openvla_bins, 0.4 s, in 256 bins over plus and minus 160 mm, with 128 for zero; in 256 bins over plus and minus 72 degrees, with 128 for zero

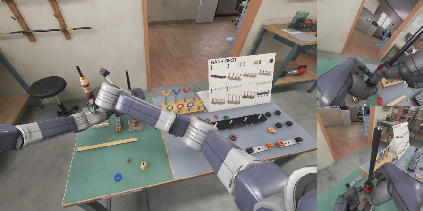R -124 -22 668, -30 31 90, 81 -41 41, 16, tips 13 26 124, 15 69 126, 6 44 63, -10 42 57, -22 42 52. L -130 18 711, 92 20 34, 11 70 -70, 14, tips 16 -26 125, 15 -65 126, 6 -45 63, -10 -43 56, -22 -42 50. Base. Head -12 45. Camera 646, 0 -70 -71

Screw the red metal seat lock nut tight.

129 127 129 128 87 86 50 128 126 128 129 130 128 128 128 128 128 128 128 128 128 128 128 128 128 128 128 128 0 128 128 128 128 128 128 128 128 128 128 128 128 128 128 128 128 128 128 128 128
